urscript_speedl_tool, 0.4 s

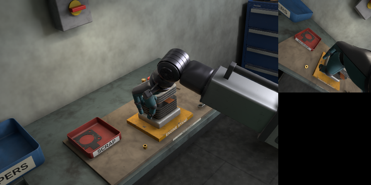R -36 512 710, -2 100 3, -68 -3 73, 7, tips 15 29 122, 15 66 123, 6 36 87, -8 31 78, -18 32 70. Base. Camera 658, -6 52 85, 99 11 0

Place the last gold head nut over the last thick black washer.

speedl(in_tool([0.043, -0.020, 0.184, 0.00, 0.00, 0.00]), a=5)
rq_move(235)
set_thumb([0.000, 0.000, 0.000])
set_index([0.000, 0.000, 0.000])
set_middle([0.000, 0.000, 0.000])
set_ring([0.000, 0.000, 0.000])
set_little([0.000, 0.000, 0.000])
set_base([0.000, 0.000, 0.000])
